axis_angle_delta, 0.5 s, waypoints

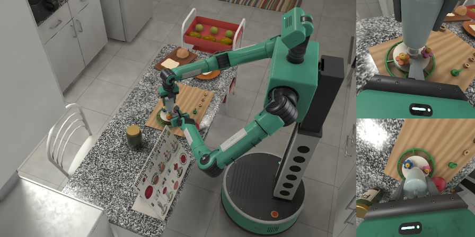R 675 -2 154, 1 -1 -100, -81 -59 0, 53. L 637 22 62, 55 -63 -55, -75 -66 0, 0. Base. Camera 212 1365 1647, 19 -63 -75, -96 -27 -1

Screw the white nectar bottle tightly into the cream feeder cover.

right position: 0.0 0.0 0.1; rotation: 0.01 0.00 -1.00 56.9; gripper: 4.4
left position: -0.1 0.2 -1.6; rotation: 0.69 0.72 0.10 2.1; gripper: 0.0
base: 0.0 0.0 0.0
